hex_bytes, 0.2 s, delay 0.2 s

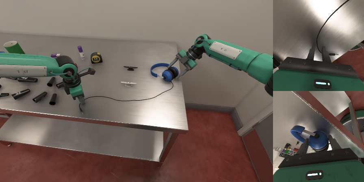R 218 511 609, -58 81 -7, 56 34 -75, 69. L -276 538 421, 1 100 -1, 43 -1 -90, 24. Camera 1400, 0 74 67, 100 0 0

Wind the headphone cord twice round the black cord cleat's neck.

8008008008008008007587FF800800800800800FFF
